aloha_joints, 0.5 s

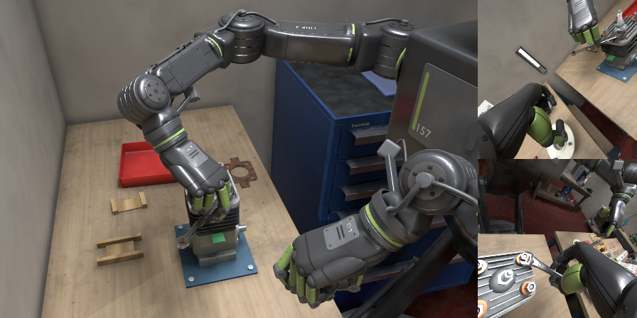R joints 95 30 -97 70 134 -84 -90, 495 -106 199, 2 3 -100, -59 81 1, 9, tips 15 34 124, 24 58 125, 7 59 125, -10 43 56, -22 42 51. L joints 100 55 -91 130 68 -70 57, 424 138 233, 0 0 -100, -92 39 0, 18, tips 17 -23 106, 17 -70 108, 6 -44 74, -10 -40 66, -21 -39 60. Torso joints 425. Base. Camera 659 437 706, -31 -76 -57, -92 38 0
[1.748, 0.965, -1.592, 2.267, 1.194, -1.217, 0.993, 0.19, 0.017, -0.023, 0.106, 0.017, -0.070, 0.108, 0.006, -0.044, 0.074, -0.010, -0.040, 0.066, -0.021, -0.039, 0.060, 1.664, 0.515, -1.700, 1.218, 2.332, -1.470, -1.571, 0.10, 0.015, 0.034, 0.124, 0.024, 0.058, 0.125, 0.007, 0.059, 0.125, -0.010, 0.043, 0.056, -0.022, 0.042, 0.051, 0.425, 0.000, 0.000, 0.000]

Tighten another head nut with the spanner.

[1.747, 0.965, -1.593, 2.267, 1.194, -1.217, 0.993, 0.19, 0.017, -0.023, 0.106, 0.017, -0.070, 0.108, 0.007, -0.044, 0.074, -0.010, -0.040, 0.066, -0.021, -0.039, 0.060, 1.675, 0.481, -1.723, 1.190, 2.353, -1.495, -1.619, 0.00, 0.015, 0.043, 0.121, 0.022, 0.054, 0.124, 0.006, 0.054, 0.123, -0.011, 0.042, 0.056, -0.021, 0.041, 0.051, 0.425, 0.000, 0.000, 0.000]
